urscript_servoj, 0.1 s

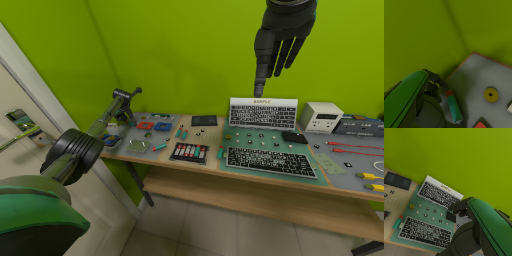R joints 127 16 -80 92 -100 97 -105, 495 51 338, 0 0 -100, 100 0 0, 96, tips 15 -12 123, 21 106 124, 4 106 125, -13 107 122, -28 104 102. L joints 67 49 -23 38 16 -71 64, 578 699 25, 11 0 -99, -10 -100 -1, 54, tips 15 0 124, 15 -94 126, 6 -43 74, -10 -40 65, -22 -39 60. Torso joints 190. Base. Camera 167 42 449, 69 41 -60, 45 -89 -9
servoj([2.2225, 0.2710, -1.3934, 1.6073, -1.7501, 1.7016, -1.8334]) # right
rq_move(0) # right
set_thumb([0.015, -0.012, 0.123]) # right
set_index([0.021, 0.106, 0.124]) # right
set_middle([0.004, 0.106, 0.125]) # right
set_ring([-0.013, 0.107, 0.122]) # right
set_little([-0.028, 0.104, 0.102]) # right
servoj([1.1656, 0.8564, -0.3960, 0.6665, 0.2729, -1.2372, 1.1216]) # left
rq_move(112) # left
set_thumb([0.015, 0.000, 0.124]) # left
set_index([0.015, -0.094, 0.126]) # left
set_middle([0.006, -0.043, 0.074]) # left
set_ring([-0.010, -0.040, 0.065]) # left
set_little([-0.022, -0.039, 0.060]) # left
set_torso([0.190])
set_base([0.000, 0.000, 0.0000])

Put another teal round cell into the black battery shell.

servoj([1.1633, 0.8482, -0.3975, 0.6490, 0.2675, -1.2188, 1.1272]) # left
rq_move(139) # left
set_thumb([0.015, -0.010, 0.124]) # left
set_index([0.015, -0.087, 0.126]) # left
set_ring([-0.010, -0.040, 0.066]) # left
set_little([-0.021, -0.039, 0.060]) # left
set_base([0.000, 0.000, 0.0003])
